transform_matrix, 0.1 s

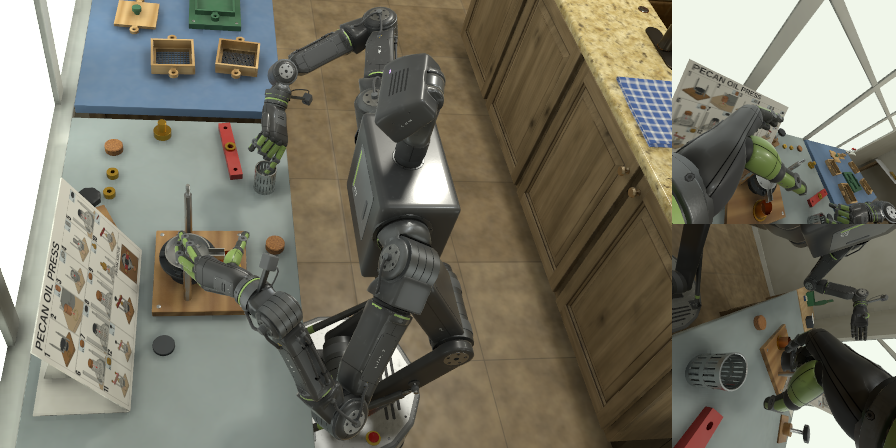R 299 -264 139, 51 27 -81, -33 94 10, 56, tips 15 -1 124, 15 95 125, 6 44 75, -10 40 67, -22 39 60. L 420 169 371, 3 -98 -21, -100 -3 2, 96, tips 15 12 123, 21 -106 124, 4 -106 125, -13 -107 122, -28 -104 102. Base. Camera 441 1003 1447, -18 -62 -77, -98 11 15
right matrix: -0.792 -0.329 0.515 0.299 -0.216 0.939 0.268 -0.264 -0.572 0.101 -0.814 0.139; gripper: 0.056; thumb: 0.015 -0.001 0.124; index: 0.015 0.095 0.125; middle: 0.006 0.044 0.075; ring: -0.010 0.040 0.067; little: -0.022 0.039 0.060
left matrix: 0.022 -0.999 0.026 0.420 -0.209 -0.030 -0.977 0.169 0.978 0.016 -0.210 0.371; gripper: 0.096; thumb: 0.015 0.012 0.123; index: 0.021 -0.106 0.124; middle: 0.004 -0.106 0.125; ring: -0.013 -0.107 0.122; little: -0.028 -0.104 0.102
base: 0.000 0.000 0.000

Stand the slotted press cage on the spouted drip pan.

right matrix: -0.717 -0.480 0.505 0.284 -0.351 0.875 0.333 -0.279 -0.602 0.061 -0.796 0.118; index: 0.015 0.096 0.125; middle: 0.006 0.044 0.074; little: -0.021 0.039 0.060
left matrix: 0.023 -0.999 0.026 0.420 -0.209 -0.030 -0.977 0.169 0.978 0.017 -0.210 0.371
